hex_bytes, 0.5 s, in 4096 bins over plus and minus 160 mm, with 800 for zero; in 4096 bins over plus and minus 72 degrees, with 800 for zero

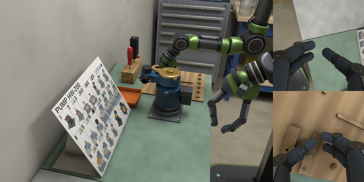R 186 691 1269, 16 95 26, 95 -22 23, 10, tips 0 -14 145, 12 13 147, -12 14 147. L 234 447 569, -36 91 -23, -83 -20 51, 13, tips 0 15 145, 12 -14 147, -12 -15 147. Base. Camera 740, 1 52 85, 100 -2 0

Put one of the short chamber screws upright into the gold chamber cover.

7CA7B68FD800800800EA8800800800800800800800800800800800800800800800E6D800800800800800800800800800800800800
